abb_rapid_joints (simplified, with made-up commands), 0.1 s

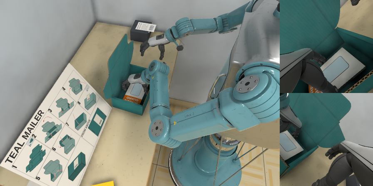R joints 29 37 -44 122 14 -71 41, 475 -142 892, 17 4 -98, 95 25 17, 82, tips 15 -2 124, 21 95 125, 4 96 125. L joints 44 15 -69 95 5 -84 72, 480 37 809, 0 0 -100, -100 -8 0, 96, tips 15 9 124, 21 -103 125, 4 -103 125. Torso joints 329. Base. Camera 196 632 1630, 25 -56 -79, -91 -41 0
T_ROB_R: MoveAbsJ [29.2,36.7,-44.2,121.7,13.7,-71.3,41.3], v10, fine, tool0;
T_ROB_R: g_MoveTo 82.3;
T_ROB_R: Set_thumb [15.0,-1.8,124.5];
T_ROB_R: Set_index [21.3,95.1,125.1];
T_ROB_R: Set_middle [3.9,95.8,125.5];
T_ROB_L: MoveAbsJ [44.0,15.3,-68.6,95.2,5.3,-83.8,72.1], v10, fine, tool0;
T_ROB_L: g_MoveTo 96.0;
T_ROB_L: Set_thumb [15.2,9.2,124.0];
T_ROB_L: Set_index [21.1,-103.0,125.2];
T_ROB_L: Set_middle [3.8,-103.0,125.0];
Set_torso [328.8];
Set_base [0.0,0.0,0.0];

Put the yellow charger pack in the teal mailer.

T_ROB_R: g_MoveTo 82.7;
T_ROB_R: Set_thumb [15.0,-1.7,124.5];
T_ROB_R: Set_middle [3.7,95.9,125.7];
T_ROB_L: MoveAbsJ [46.7,16.0,-67.4,101.3,8.2,-90.2,71.4], v300, fine, tool0;
T_ROB_L: Set_thumb [15.3,9.2,124.2];
T_ROB_L: Set_index [21.0,-103.0,125.2];
T_ROB_L: Set_middle [3.8,-103.3,125.0];
